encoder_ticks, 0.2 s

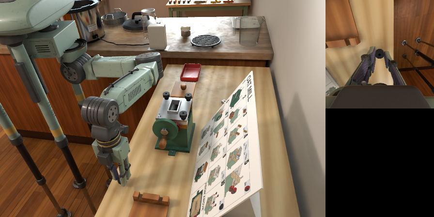R joints 12 97 80 92 -98 -100 -1, 512 -458 48, 0 0 -100, -97 23 0, 23. Torso joints 618. Base. Camera 750 -908 645, -15 79 -60, 99 12 -9
2182,3156,2959,3090,937,915,2036,23,618,0,0,2048

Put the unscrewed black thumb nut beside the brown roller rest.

2180,3145,2966,3098,948,923,2034,14,618,0,0,2048
